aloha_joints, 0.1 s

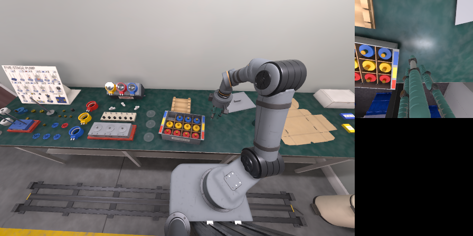R joints 60 -70 27 108 -14 53 -49, 482 -78 126, -1 0 -100, 70 -72 -1, 36. Torso joints 741. Base. Head 0 54. Camera 13 169 765, 58 0 -81, 0 -100 0
[1.055, -1.220, 0.464, 1.883, -0.241, 0.933, -0.859, 0.28, 0.741, 0.000, 0.000, 0.000, 0.000, 0.950]

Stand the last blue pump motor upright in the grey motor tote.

[1.104, -1.128, 0.480, 1.855, -0.255, 0.947, -0.996, 0.28, 0.741, 0.000, 0.000, 0.000, -0.002, 0.950]
